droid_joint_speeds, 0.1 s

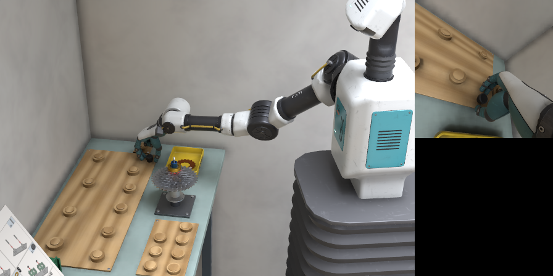R joints 34 29 47 19 -47 9, 557 -549 15, 0 0 -100, 90 -44 0, 34, tips 15 22 124, 24 71 125, 6 71 125, -10 40 66, -21 39 59. Torso joints 366. Base. Camera 495 1291 1208, -6 -85 -52, -100 7 0

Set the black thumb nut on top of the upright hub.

[0.00, 0.00, 0.00, 0.00, 0.00, 0.00, 0.70, 0.001, 0.051, 0.000, -0.001, -0.053, 0.000, 0.000, -0.046, -0.002, 0.000, 0.000, 0.000, 0.000, 0.000, 0.000, 0.000, 0.000, 0.000, 0.00]
